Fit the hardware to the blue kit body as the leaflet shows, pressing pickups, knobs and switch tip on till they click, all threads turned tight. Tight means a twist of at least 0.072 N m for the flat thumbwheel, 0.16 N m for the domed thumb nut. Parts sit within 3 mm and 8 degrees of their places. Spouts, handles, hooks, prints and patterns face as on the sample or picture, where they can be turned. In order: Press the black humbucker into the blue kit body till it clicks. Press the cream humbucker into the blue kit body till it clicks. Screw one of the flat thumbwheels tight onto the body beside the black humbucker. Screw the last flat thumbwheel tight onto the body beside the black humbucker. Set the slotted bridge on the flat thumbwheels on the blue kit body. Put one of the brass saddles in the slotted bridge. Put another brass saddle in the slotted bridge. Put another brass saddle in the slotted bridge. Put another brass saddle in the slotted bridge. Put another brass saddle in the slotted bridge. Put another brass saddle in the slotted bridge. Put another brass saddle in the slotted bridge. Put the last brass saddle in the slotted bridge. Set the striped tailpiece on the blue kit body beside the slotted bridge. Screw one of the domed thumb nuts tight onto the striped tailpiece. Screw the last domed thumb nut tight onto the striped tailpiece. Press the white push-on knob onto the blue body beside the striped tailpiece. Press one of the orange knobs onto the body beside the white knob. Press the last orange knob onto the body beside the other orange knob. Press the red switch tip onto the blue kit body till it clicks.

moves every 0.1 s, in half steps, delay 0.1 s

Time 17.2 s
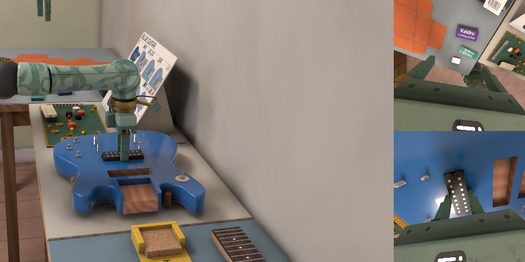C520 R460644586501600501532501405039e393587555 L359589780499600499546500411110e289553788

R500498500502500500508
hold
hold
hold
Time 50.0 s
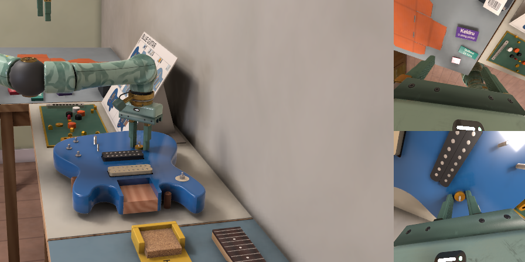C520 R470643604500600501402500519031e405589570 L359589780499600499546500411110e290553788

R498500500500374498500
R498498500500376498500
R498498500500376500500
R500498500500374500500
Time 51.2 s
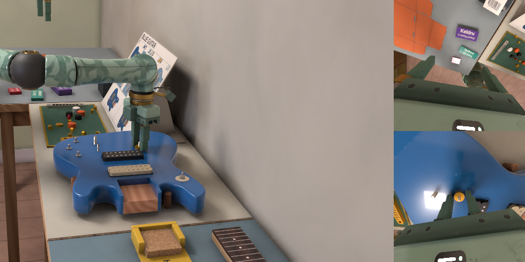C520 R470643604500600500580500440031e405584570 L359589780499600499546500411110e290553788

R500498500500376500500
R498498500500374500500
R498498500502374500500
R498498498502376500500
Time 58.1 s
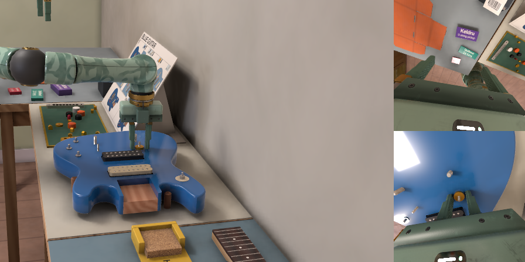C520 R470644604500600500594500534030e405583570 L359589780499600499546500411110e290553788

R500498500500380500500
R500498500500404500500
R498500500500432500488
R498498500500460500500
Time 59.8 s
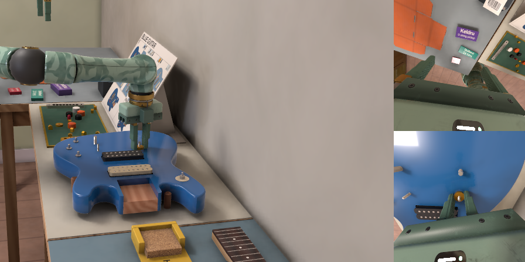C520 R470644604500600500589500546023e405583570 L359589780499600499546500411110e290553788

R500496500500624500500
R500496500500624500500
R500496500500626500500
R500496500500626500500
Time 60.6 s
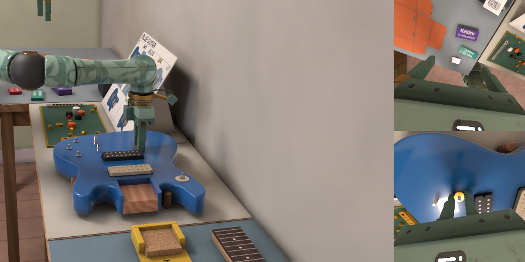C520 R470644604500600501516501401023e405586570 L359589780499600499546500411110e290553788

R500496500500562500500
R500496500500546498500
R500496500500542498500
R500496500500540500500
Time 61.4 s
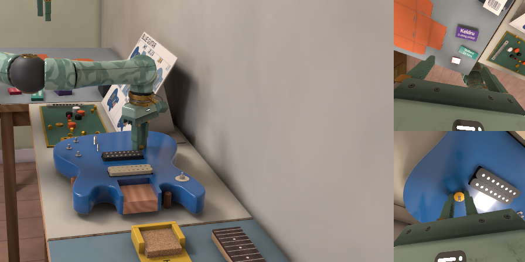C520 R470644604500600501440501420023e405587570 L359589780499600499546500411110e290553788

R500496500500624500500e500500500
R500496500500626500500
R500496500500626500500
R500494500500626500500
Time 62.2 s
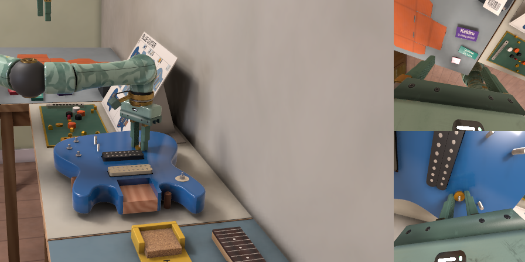C520 R470644604501600501420500559024e405590569 L359589780499600499546500411110e290553788

R498500500500464500493
hold
hold
R496500500500516502500
R496498500500532502500
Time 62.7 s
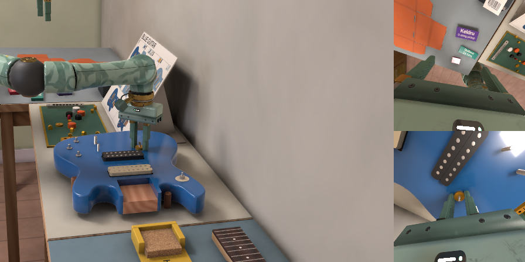C520 R470644604501600501406501533024e405590569 L359589780499600499546500411110e290553788

R496498500500542502500
R496498500500542502500
R496498500500542500500
R496498500500542500500
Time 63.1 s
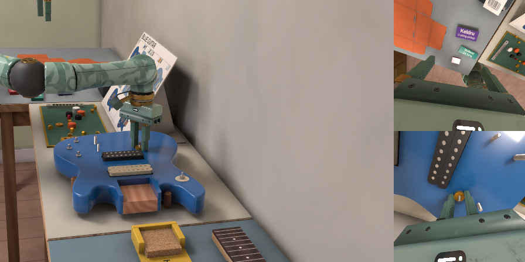C520 R470644604500600500417500555024e405590570 L359589780499600499546500411110e290553788

R496498500500532502500
R498498500500490500504
hold
hold
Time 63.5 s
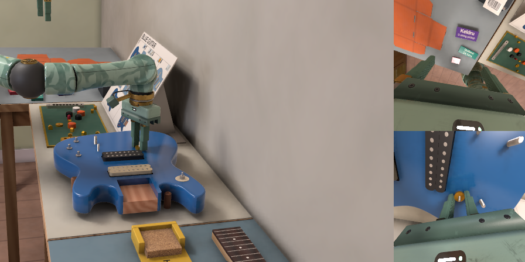C520 R470644603501600500423500564024e405590569 L359589780499600499546500411110e290553788

hold
hold
R498498500500516500500
R498498500500532500500
R500498500500542498500
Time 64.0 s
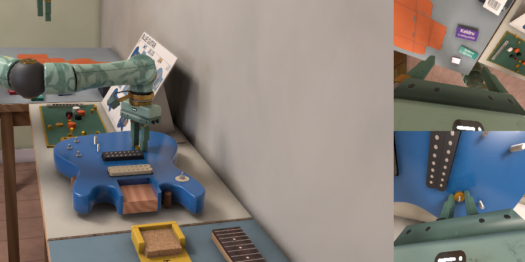C520 R470644603501600500427500569024e405591569 L359589780499600499546500411110e290553788

R500498500500542498510
R498498500500534500509
R498498500500524500500
R500498500500514500500
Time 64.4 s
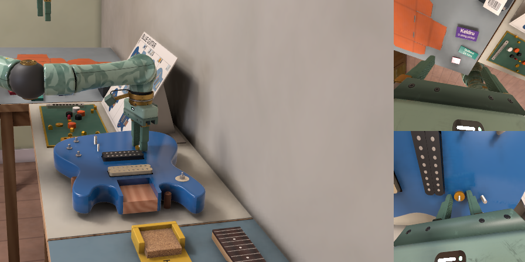C520 R470644604501600500446500584033e404591569 L359589780499600499546500411110e290553788

hold
hold
hold
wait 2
R498484500
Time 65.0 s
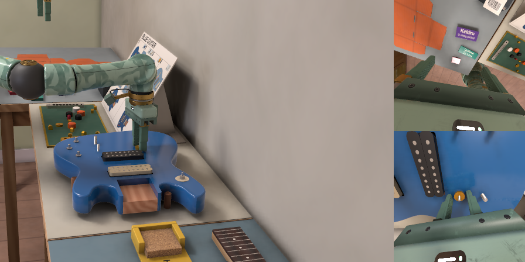C520 R470644604501600500451500587033e405591570 L359589780499600499546500411110e290553788

R496466502500496500500
R482452516500478500500
R466450534500456500500
R441468560500432500500
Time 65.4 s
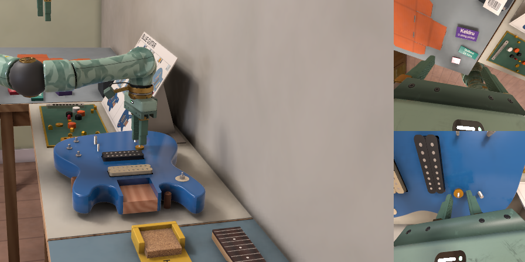C520 R468638605501600500446500584033e404589569 L359589780499600499546500411110e290553788

R420490582500414500500
R407506592500406502500
R407512592500404502500
R407516592500402502500
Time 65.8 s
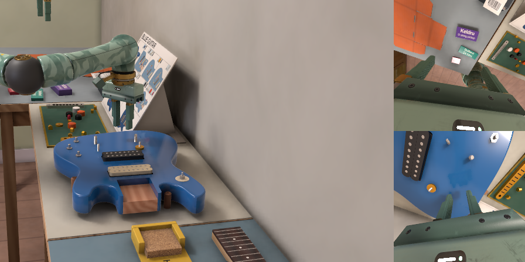C520 R451635622502600500406501534033e403588567 L359589780499600499546500411110e290553788

R407516594502402502500
R407514594502402502500e520496533
R407514594502402502500
R407514594500404502500
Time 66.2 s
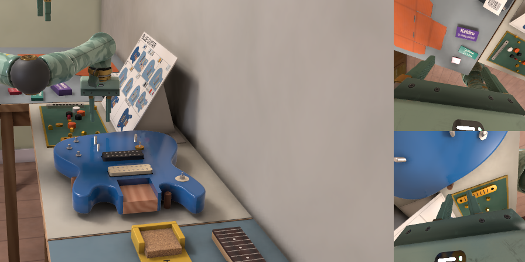C520 R432638641501600501406501465033e407588573 L359589780499600499546500411110e290553788

R407514594500404502500
R407514592502404502500
R409514592502404502500
R411520589502406500500
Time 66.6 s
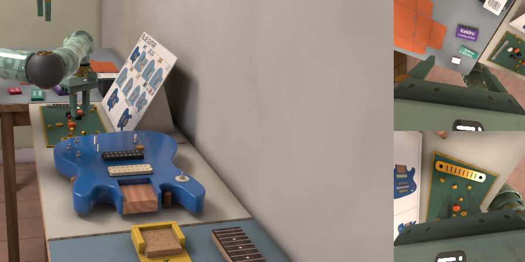C520 R413641660500600501450501414033e413588589 L359589780499600499546500411110e290553788

R420524582502412500500
R439532561502428502500
R457538541502444502500
R477532522502466500500
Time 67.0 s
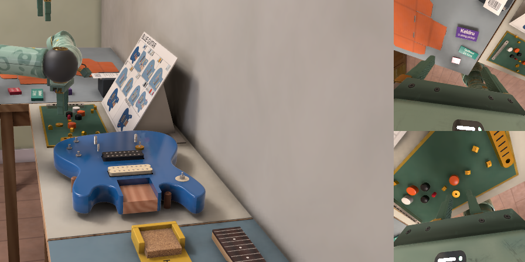C520 R399646674500600501500501400033e416589602 L359589780499600499546500411110e290553788

R491522507500484500500
hold
R500504500
hold
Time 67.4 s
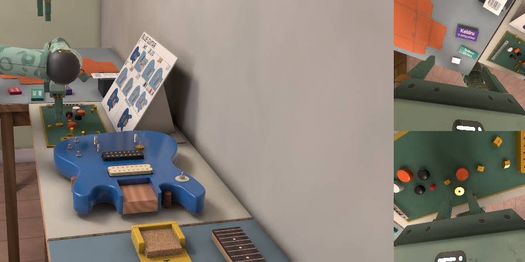C520 R397651677500600501517501401033e416591606 L359589780499600499546500411110e290553788

hold
R500498498
hold
hold
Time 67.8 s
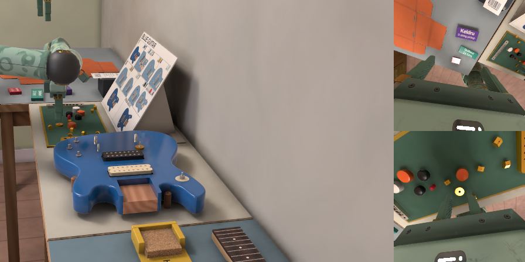C520 R397651677500600501517501401033e416591606 L359589780499600499546500411110e290553788

hold
R500504500500494500500
R500510500500488500500
R498516500500480498500
R498518500500476498500
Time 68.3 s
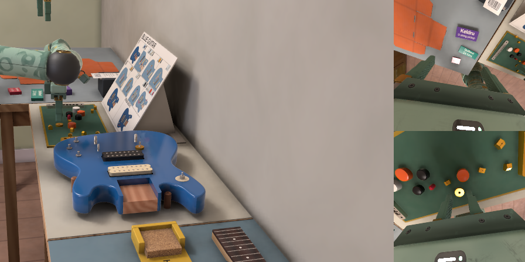C520 R397652677500600501522501402033e416592606 L359589780499600499546500411110e290553788

R498520498500480500500
R500520498500488500500
R500514498
R498508500500500500486
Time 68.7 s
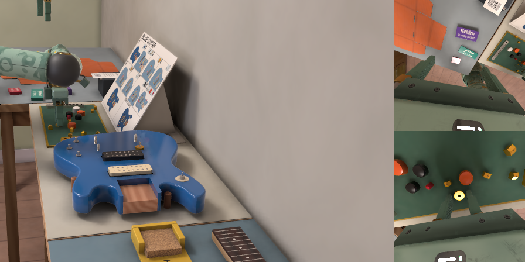C520 R397657676500600501534500406033e416593606 L359589780499600499546500411110e290553788

hold
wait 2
R500502500
R500502500502500500494
hold
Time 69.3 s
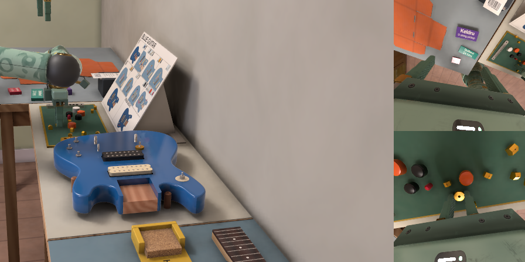C520 R397657676500600501533500406024e416594606 L359589780499600499546500411110e290553788

hold
R500488500
R502474496500496500500
R513458477500476500500
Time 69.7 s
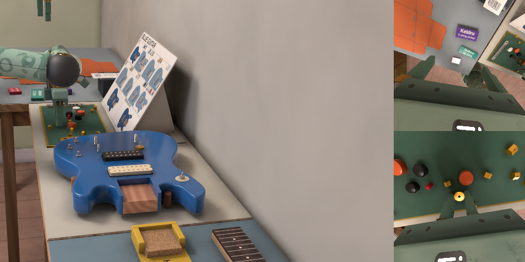C520 R397655676500600501534501406024e416592606 L359589780499600499546500411110e290553788

R523450454500452500500
R541452422500426500500
R554460397498408500500
R559468386498400500500
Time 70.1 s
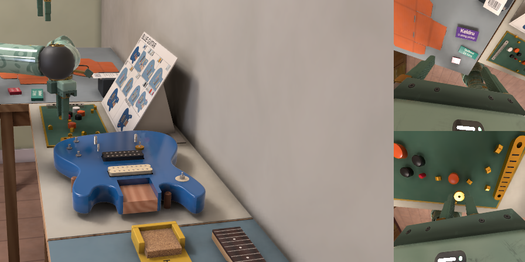C520 R403646665500600501568501426024e415586595 L359589780499600499546499411110e290553788

R561470384498398500500
R564472382498396500500
R564472382498396500500
R564474382498396500500
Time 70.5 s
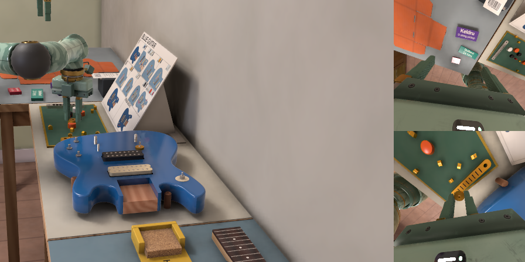C520 R417640641500600501600500491024e405580571 L359589780499600499546499411110e290553788

R564474382498396500500
R564474380498396500500
R566474383498398500500
R563478386498402500500
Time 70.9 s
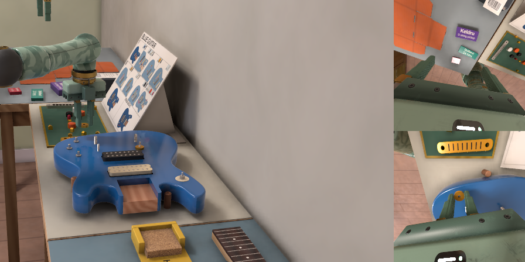C520 R430635617500600501580499560024e393581555 L359589780499600499546500411110e290553788

R558484394498406498500
R546502413498422498500
R533518437496440498500
R520524466496464500500
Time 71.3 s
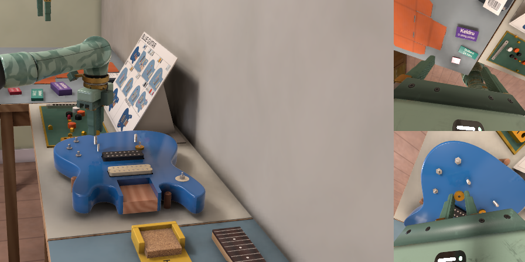C520 R442634596501600501527499596024e386584549 L359589780499600499546500411110e290553788

R508518487498482500500
R500510498
hold
R498500500500500500500
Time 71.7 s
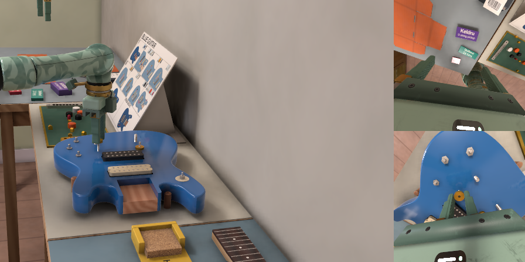C520 R443637595501600500519500598024e386585549 L359589780499600499546500411110e290553788

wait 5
R500500500
R500502498
R500504498
R500506498
R500508500
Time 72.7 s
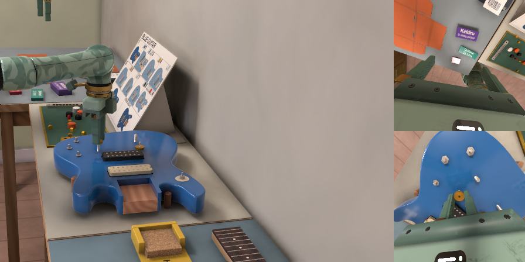C520 R443638594501600500519500598024e386585549 L359589780499600499546500411110e290553788

R500508500
R500508500
R498510500
R498510500
